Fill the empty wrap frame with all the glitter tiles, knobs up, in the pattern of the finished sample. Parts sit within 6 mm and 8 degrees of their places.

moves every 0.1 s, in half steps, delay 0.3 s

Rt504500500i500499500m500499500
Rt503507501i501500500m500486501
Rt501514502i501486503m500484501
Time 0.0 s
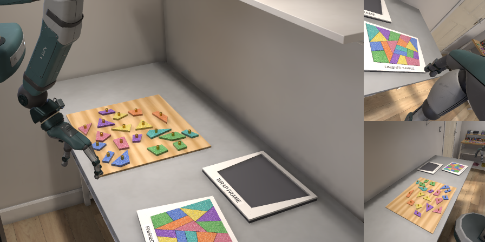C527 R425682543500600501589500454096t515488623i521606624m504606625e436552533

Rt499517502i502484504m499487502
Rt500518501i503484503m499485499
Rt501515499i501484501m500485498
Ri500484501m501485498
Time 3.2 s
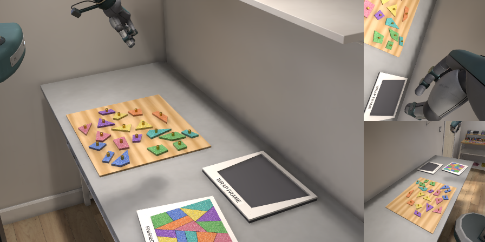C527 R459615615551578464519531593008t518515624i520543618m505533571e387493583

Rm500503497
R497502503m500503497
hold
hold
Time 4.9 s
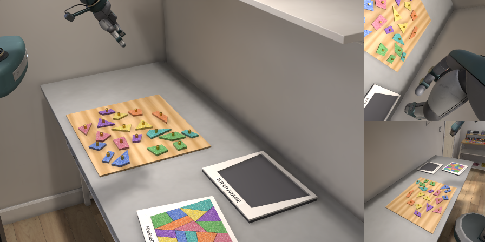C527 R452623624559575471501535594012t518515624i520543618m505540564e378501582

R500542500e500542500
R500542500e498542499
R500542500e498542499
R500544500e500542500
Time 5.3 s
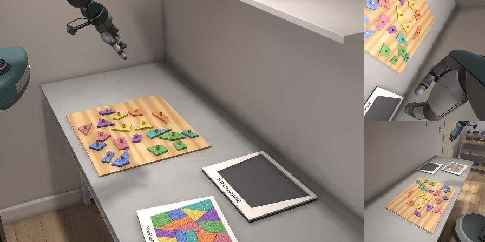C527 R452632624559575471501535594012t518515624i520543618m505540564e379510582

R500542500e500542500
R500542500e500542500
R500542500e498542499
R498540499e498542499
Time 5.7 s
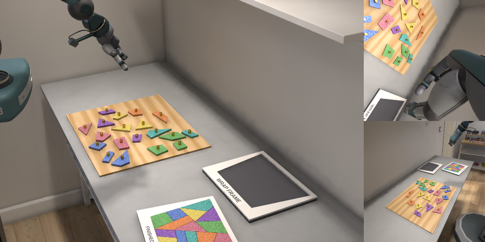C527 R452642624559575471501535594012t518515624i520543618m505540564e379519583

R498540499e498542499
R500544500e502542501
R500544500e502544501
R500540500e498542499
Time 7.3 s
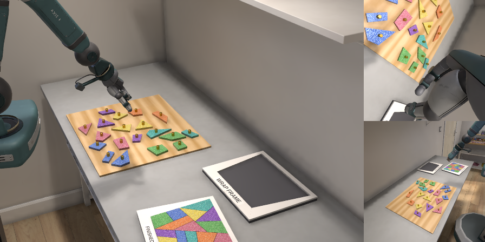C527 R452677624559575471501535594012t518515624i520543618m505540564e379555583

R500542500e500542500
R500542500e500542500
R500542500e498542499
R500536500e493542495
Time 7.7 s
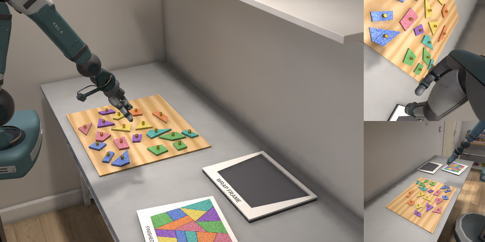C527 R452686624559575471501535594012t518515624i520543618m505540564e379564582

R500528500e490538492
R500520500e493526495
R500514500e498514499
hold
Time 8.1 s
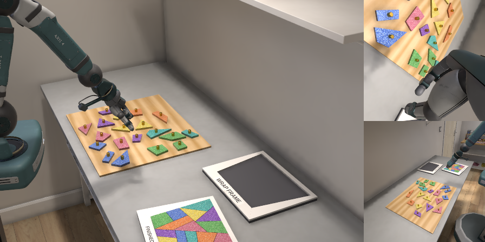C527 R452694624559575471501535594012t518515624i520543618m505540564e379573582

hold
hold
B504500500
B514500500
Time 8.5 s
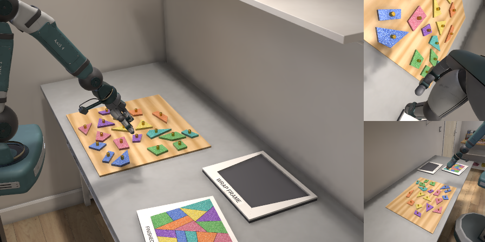C527 R452697624559575471501535594012t518515624i520543618m505540564e377577581

B530500500
B544500500
B554500501
B558500501
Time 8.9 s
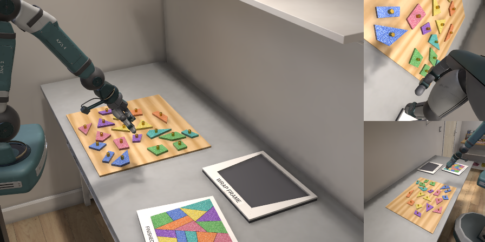C527 R455696625559575471501535594012t518515624i520543618m505540564e380577582

B558500501
B552500500
B542500500
B527500500
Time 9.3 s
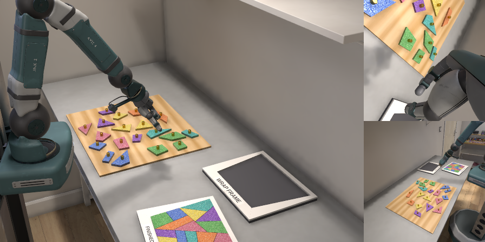C527 R478697628559575471501535594012t518515624i520543618m505540564e401577584

B512500500
R496498499
hold
hold
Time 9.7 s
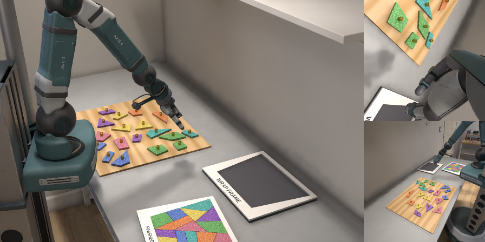C527 R494697630559576471501535594012t518515624i520543618m505540564e419577586

hold
hold
hold
R497504503501500503500
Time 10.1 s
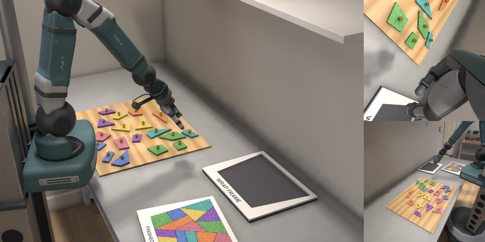C527 R493697629559575471501535594012t518515624i520543618m505540564e419577586

R493512512502502505500
R482530532505506510500
R468548552506510517500
R456568571507516526500
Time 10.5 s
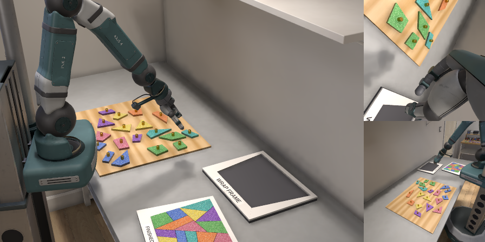C527 R493697630558576471501535594012t518515624i520543618m505540564e419577587

R447582585508520531500
R442588594505522532500
R439588595504522529500
R445578584504522525500
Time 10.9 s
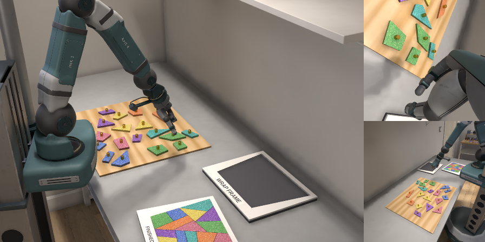C527 R486709641543585470505531595012t518515624i520543618m505540564e426580595

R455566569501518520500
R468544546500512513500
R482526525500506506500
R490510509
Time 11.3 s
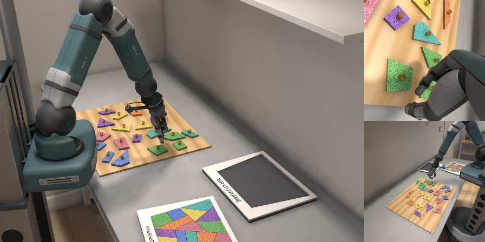C527 R474726658521592467514531594011t518515624i520543618m505540564e435590613

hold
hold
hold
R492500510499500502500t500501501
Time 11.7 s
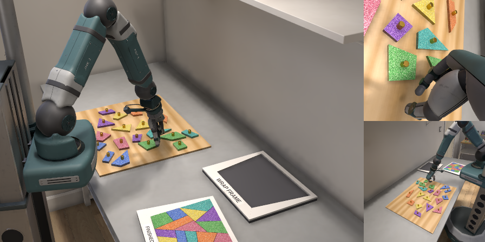C527 R471731663515593465516532593011t518515624i520543618m505540564e437595620

R482500521501500503500
R465500538500500504500t500500501
R451500550502498507500t500499500
R457500546t500498500
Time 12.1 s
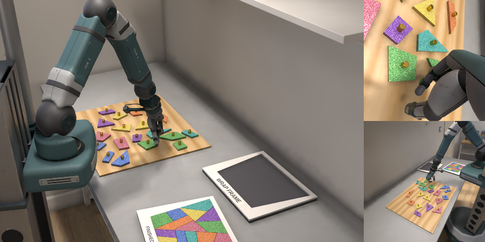C527 R470731664514593466516532593011t518516625i520543618m505540564e437595620

R472500530500500504500
R484500513
hold
hold
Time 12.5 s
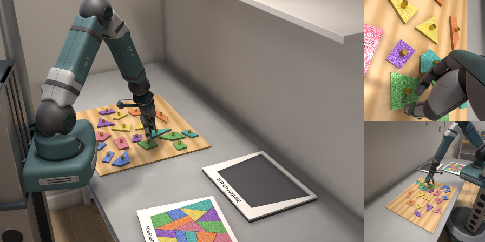C527 R462731673512593466514532594012t518515625i520543618m505540564e433596624

hold
R500506500
R500514500
R502518501
R500518500
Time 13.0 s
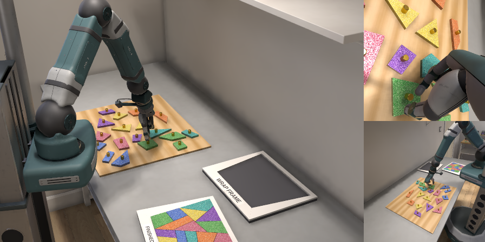C527 R460731674511593466514532594013t518514625i520543618m505540564e432597625

R500514500
R500510500
hold
hold
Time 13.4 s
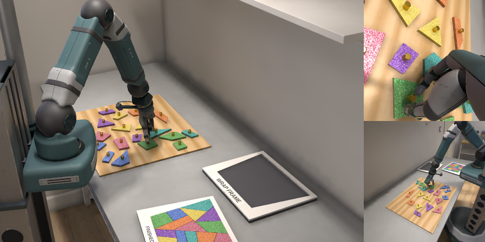C527 R460735674511593466514532594013t518514625i520543618m505540564e433599627

hold
Rt501507500i500498499
hold
Rt501507500i500499499
Rt500507499
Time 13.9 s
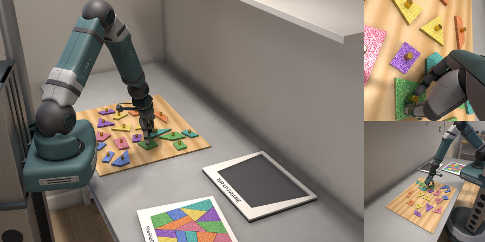C527 R460736674511594466514532594013t518514625i520543618m505540564e434600628

Rt500507499
Rt501506500i500499499
Rt502505500i500498499
Ri500496498
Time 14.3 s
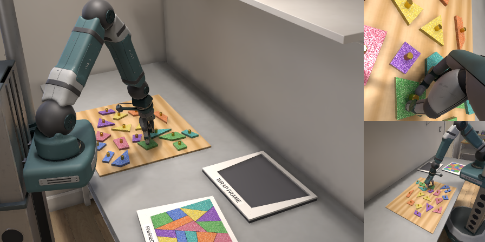C527 R460736674511594466514532594007t519520625i520543617m505540564e434599628

Ri500495497
hold
hold
R503486497498498499500
R509470493496492499500
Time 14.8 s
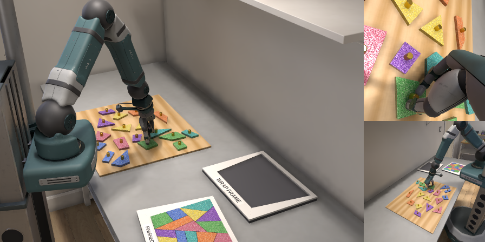C527 R460736674511594466514532594005t520521625i519543617m505540564e434599628

R524452481491482497500
R542446469482472496500
R559456456476460495500
R570474445474452497500
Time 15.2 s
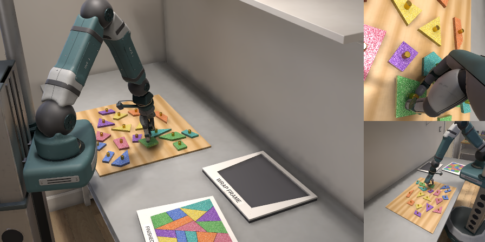C527 R462732673513593465511534593005t520521625i519543617m505540564e433598626

R574490440474448501500
R576500439475448504500
R578504435476448508500
R578502435479448511500
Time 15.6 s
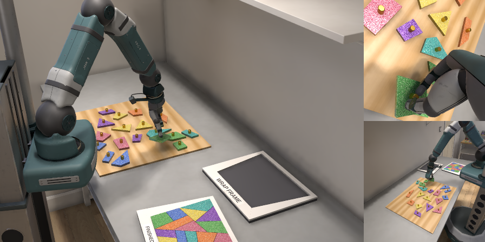C527 R474724663527586456484549586005t520521625i519543617m505540564e435594620

R578502433482448513500
R576502432486448516500
R576500432487448519500
R576498434490448520500
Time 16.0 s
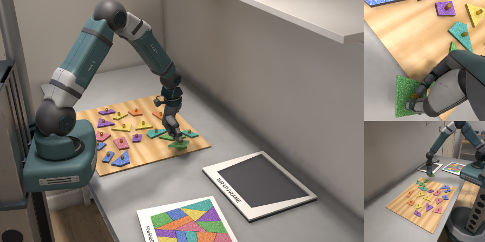C527 R491724650540580455452560564005t520521625i519543617m505540564e444597617

R578498435494450521500
R578498435497450525500
R578496435501452526500
R577498437505454525500
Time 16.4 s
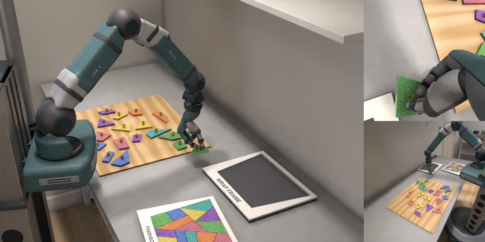C527 R507724636544582464425556536005t520521625i519543617m505540564e455602612

R567512446507460522500
R554526458508468520500
R532530476506478513500
R516524491
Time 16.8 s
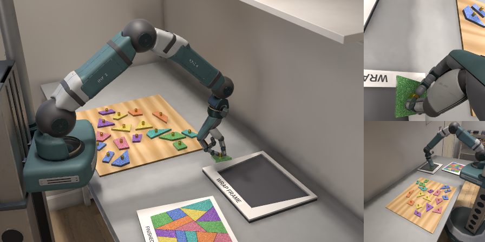C527 R525725620537591482408538505005t520521625i519543617m505540564e469613604

R504512500502496501500
hold
hold
hold
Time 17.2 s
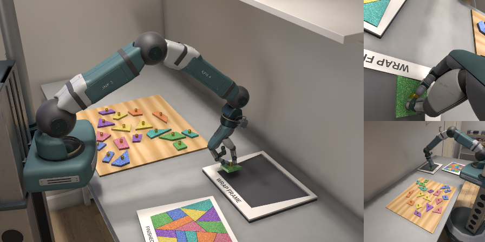C527 R530730617533594488405532497005t520521625i519542617m505540564e473619602

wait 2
R501508498502496501500i500499499
R502514494503494499500
R502518494503496499500
R501516498t501504500i501497499
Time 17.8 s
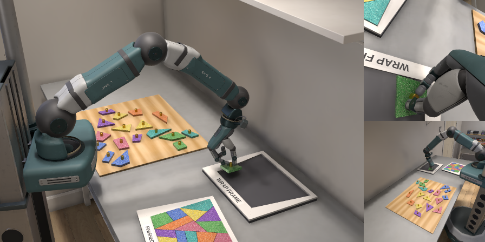C527 R530730617533594488405532496005t520521625i519542617m505540564e474619603

R501514498
R500512496i500497498
R498510495
R497508497
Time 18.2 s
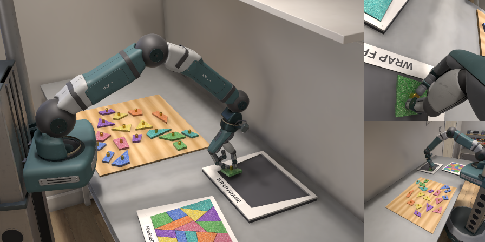C527 R530733616533594490406533494005t520522626i519544617m505540564e475621602

R494502500
R489498502
R487496506
R487498506497500501500
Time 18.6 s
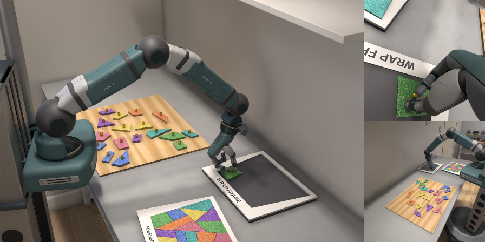C527 R530736616533594491406533494005t521521626i519543617m505540564e475622602

R492500505
R493502502
R494502500500500500500
R494502498t499505500
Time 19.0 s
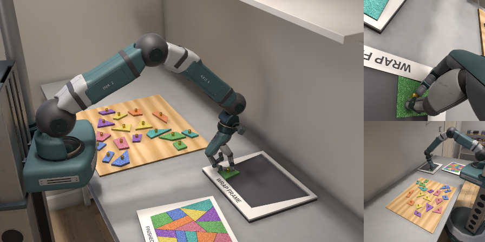C527 R528735617533594490406532494005t521521626i519543617m505540564e474620603

R496502499t498504499
hold
hold
hold
